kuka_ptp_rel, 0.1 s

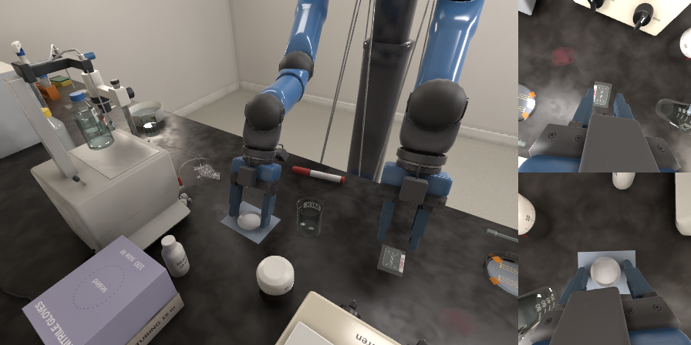R joints -20 58 42 -5 -74 12, 781 21 20, 43 6 -90, 15 -99 0, 68. L joints 7 41 84 -1 -102 2, 709 300 65, 38 7 -92, 17 -99 0, 38. Torso joints 606. Camera 1088 324 461, -60 -52 -60, -61 79 -7

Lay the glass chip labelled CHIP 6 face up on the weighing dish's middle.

R: PTP_REL {A1 0.09, A2 0.12, A3 0.84, A4 0.06, A5 -0.95, A6 -0.18}
